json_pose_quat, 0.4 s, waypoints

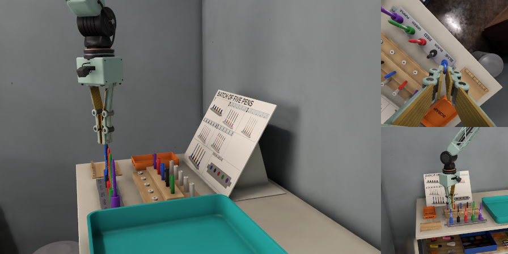R 686 -497 960, 0 0 -100, 80 60 0, 7. Camera -449 -431 1223, 94 -28 -21, -29 -96 -1
{"arm": {"position": [0.686, -0.497, 0.960], "rotation": [0.000, 0.445, 0.895, -0.002], "gripper": 0.007}}

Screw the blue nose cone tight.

{"arm": {"rotation": [0.000, 0.711, 0.703, 0.002], "gripper": 0.008}}
